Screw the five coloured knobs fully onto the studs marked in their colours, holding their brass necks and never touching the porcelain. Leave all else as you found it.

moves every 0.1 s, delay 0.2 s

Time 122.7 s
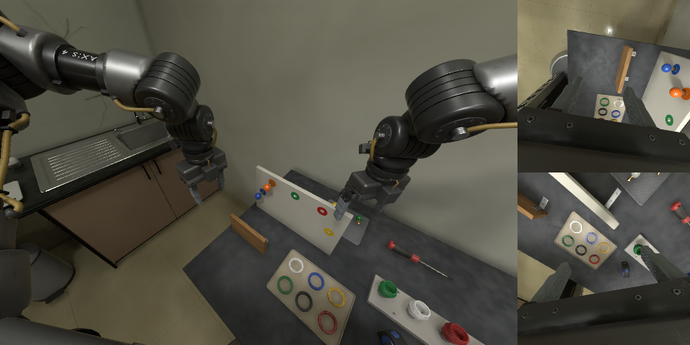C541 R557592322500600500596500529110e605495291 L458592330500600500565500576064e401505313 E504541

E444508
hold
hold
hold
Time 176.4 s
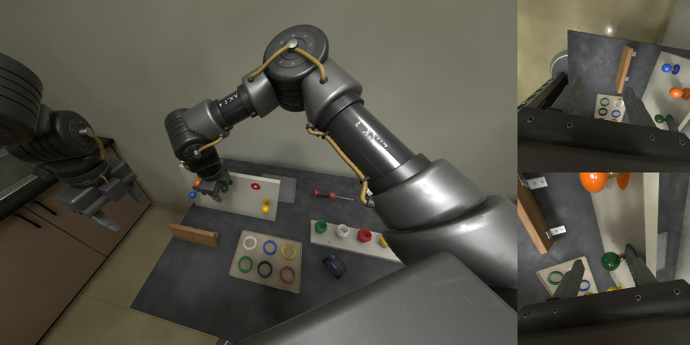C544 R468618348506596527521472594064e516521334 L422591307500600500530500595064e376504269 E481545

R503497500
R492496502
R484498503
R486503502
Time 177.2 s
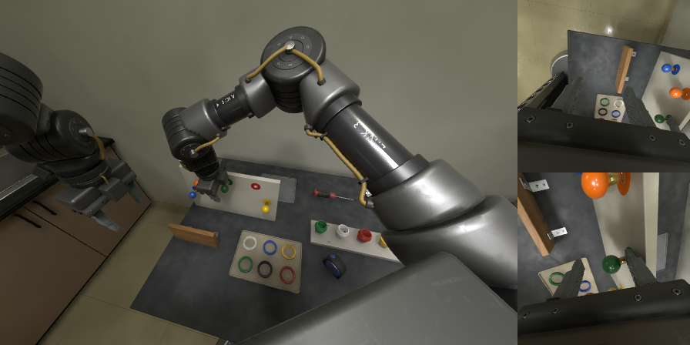C544 R467618348506596526521473594064e516522333 L422591307500600500530500595064e376504269 E481545

R515504497
R511500498
R504497500
R492496502
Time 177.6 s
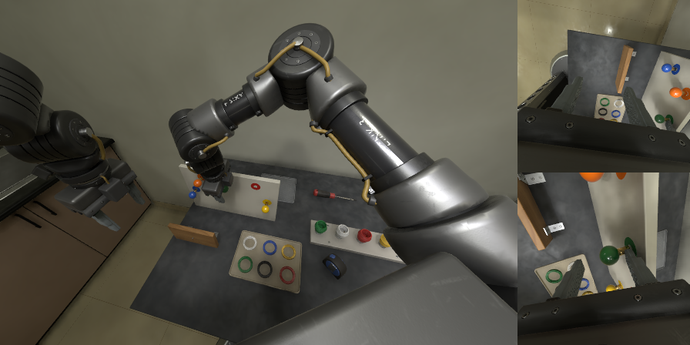C545 R471618347506596527521472594064e518521334 L422591307500600500530500595064e376504269 E481545

R483498503
R486503502
R495508501
R505507499
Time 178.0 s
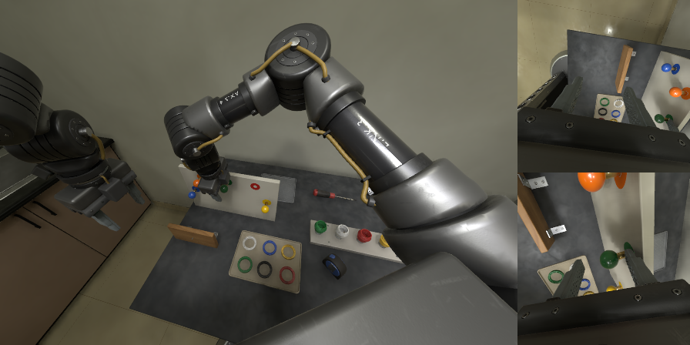C545 R467617348506596526521474594064e517521333 L421591307500600500530500595064e376504269 E481545

R511505498
R514505497
R514504497
R510500498e508495502
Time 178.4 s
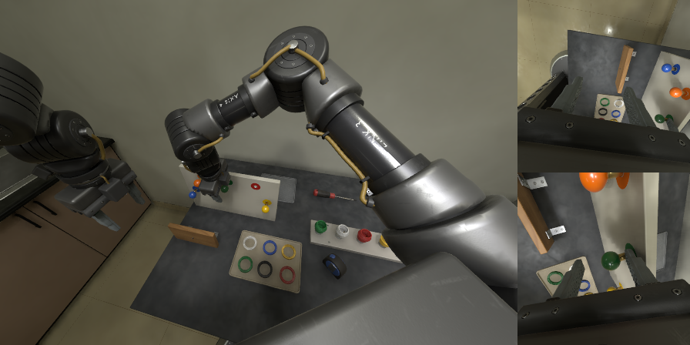C544 R469618347506596527521472594064e517522334 L422591307500600500530500595064e376504269 E481545

R504496499
R492496502
R483498503
R486504503
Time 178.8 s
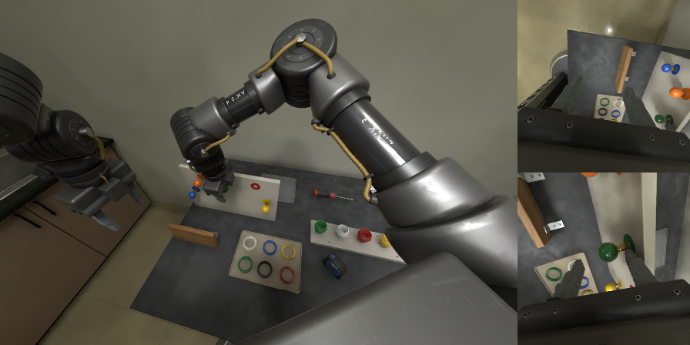C545 R471617347506596526521473594064e519520334 L421591307500600500530500595064e376504269 E481545

R494508501
R504506499
R510505498
R514505497
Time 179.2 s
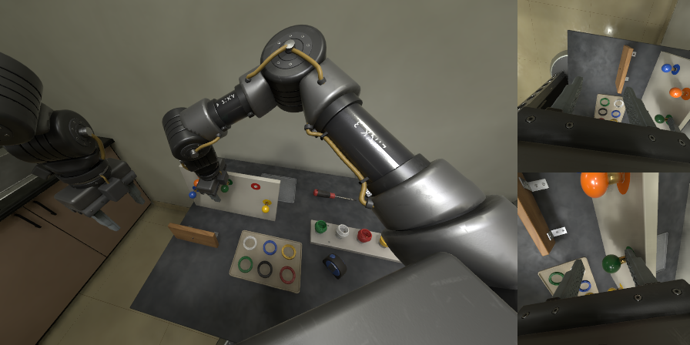C544 R467618348506596526521473594065e516521333 L422591307500600500530500595064e376504269 E481545

R514504497
R510500498
R504496499
R493496501
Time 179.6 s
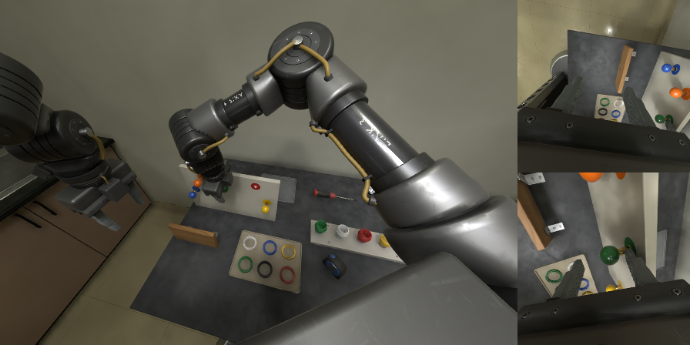C545 R471618347506596527521472594064e518520334 L422591307500600500530500595064e376504269 E481545

R484498503
R486504502
R494508501
R504506500
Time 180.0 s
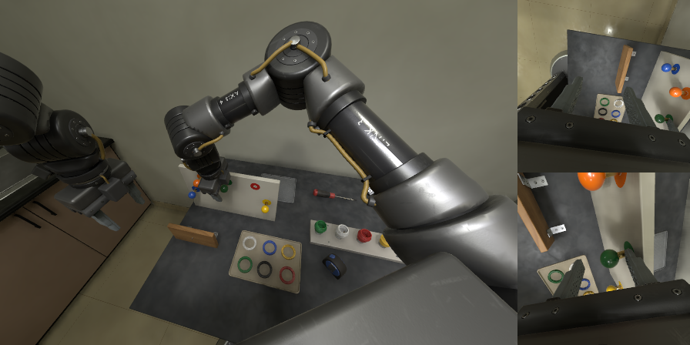C545 R467617348506596526521474594064e517520333 L421591307500600500530500595064e376504269 E481545

R510505498
R514505497
R514504497
R511500498
